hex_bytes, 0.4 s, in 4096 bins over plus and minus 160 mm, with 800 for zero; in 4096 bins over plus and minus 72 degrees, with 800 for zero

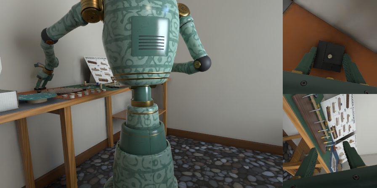R 29 54 1365, -69 17 71, -11 -99 13, 55. L -745 149 1289, -53 84 7, 14 1 99, 55. Base. Camera 983, 0 17 99, 100 2 0

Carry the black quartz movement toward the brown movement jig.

80080080080080080081196B81E4B58507D776D8E0800800800
